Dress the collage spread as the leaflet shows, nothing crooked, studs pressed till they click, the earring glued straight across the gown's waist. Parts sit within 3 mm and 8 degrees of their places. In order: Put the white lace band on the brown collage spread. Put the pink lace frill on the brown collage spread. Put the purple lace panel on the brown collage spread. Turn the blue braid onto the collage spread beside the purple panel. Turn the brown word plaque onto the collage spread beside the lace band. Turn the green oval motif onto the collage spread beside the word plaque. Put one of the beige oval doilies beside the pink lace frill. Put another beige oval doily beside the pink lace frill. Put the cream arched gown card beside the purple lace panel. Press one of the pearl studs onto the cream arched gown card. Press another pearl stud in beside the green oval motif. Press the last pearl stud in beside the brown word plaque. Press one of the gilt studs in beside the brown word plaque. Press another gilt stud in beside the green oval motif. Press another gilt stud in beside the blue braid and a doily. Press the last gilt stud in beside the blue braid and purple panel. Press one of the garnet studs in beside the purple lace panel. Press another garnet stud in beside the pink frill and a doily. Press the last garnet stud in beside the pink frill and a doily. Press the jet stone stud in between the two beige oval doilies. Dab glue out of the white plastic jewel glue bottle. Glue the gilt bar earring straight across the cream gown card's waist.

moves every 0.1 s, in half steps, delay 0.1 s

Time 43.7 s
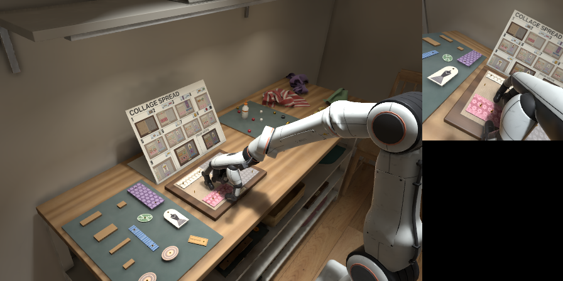C533 R513690456487598486424500565032t522530659i523603660m509563592r486560582l469558574e594569376

R472466498500522500500t500500501m500499508r500498506l501498505
R462482499500526500500t501500500i500501500m500500509r500499505l501499505
R463490497500524500500i499501500m500500508l500500505
R468496498500524500500m500500505r500500503l500501504
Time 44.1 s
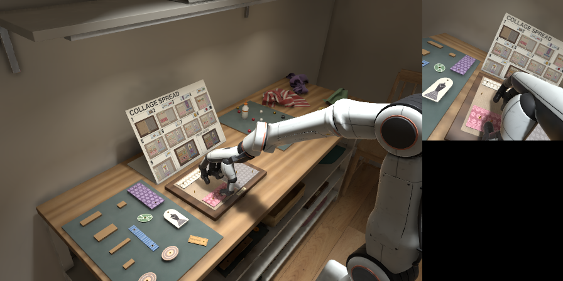C533 R509684456486598487431500573033t521529661i523604662m509562598r486558586l469556578e595568372

R471498497500522500500l500500502
R471498497502520501500m500500502r500500503l501500502
R471498497502520501500r500500503
R472500495500520500500
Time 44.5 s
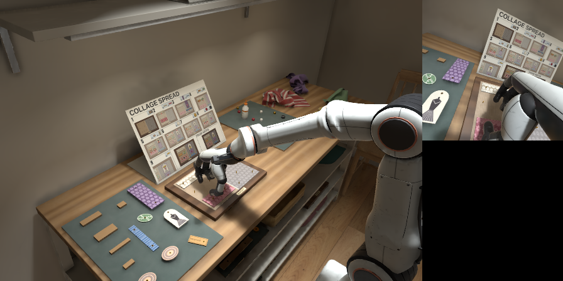C533 R502683456484598489445500583033t522529661i522604662m509562604r486558589l469557582e593569372

R472500498500522500500r500499502l500499501
R471500497500522500500r500499502
R468498498502524501500l501499501
R465498498502526501500
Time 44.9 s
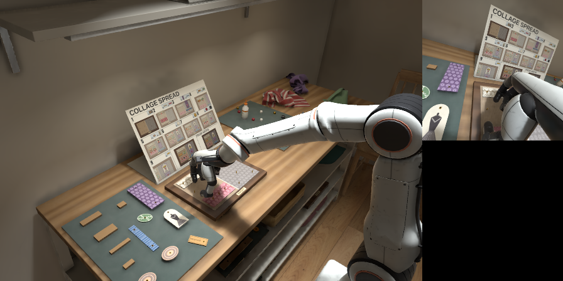C533 R494683455482598492460501592033t522529661i522604662m509562605r486557593l469556584e590569373

R458500498500532500500
R451498498500536500500
R447498496501538498500
R447498496501538498500
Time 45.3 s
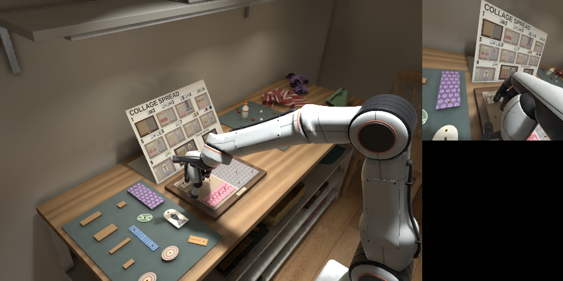C533 R485683455481598496483501599033t522529661i522604662m509562605r486557594l470555584e582571375

R450500495500536500500
R450502495502536501500
R449502497502536501500
R447500496500536500500
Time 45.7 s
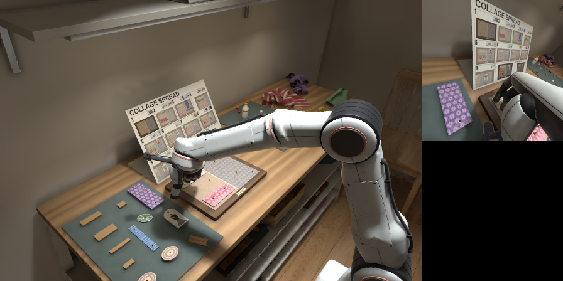C533 R473683455480598502512500599033t522529661i522604662m509562605r486557594l470555584e570576377

R447500496498536499500
R447500496500536500500
R449500497500536500500
R451500498500534500500
